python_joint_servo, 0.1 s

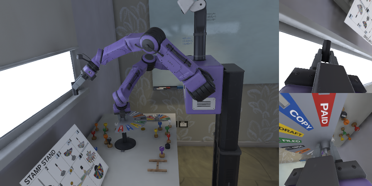R joints 103 -10 60 71 -46 -114 7, 504 3 190, 16 -53 -84, 96 27 1, 31. L joints 142 2 30 76 -57 -64 -78, 699 162 445, 68 36 -64, -47 88 0, 26. Torso joints 833. Base. Camera 185 1148 730, 17 -94 -31, -99 -15 -7
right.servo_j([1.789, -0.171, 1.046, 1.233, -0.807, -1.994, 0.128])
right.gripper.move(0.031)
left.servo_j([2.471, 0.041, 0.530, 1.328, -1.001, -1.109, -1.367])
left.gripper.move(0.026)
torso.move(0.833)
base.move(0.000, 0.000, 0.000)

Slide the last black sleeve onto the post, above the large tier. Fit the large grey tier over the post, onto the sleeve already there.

right.servo_j([1.659, -0.203, 1.006, 1.160, -0.912, -1.927, 0.101])
right.gripper.move(0.000)
left.servo_j([2.476, 0.042, 0.530, 1.332, -1.000, -1.110, -1.366])
left.gripper.move(0.000)
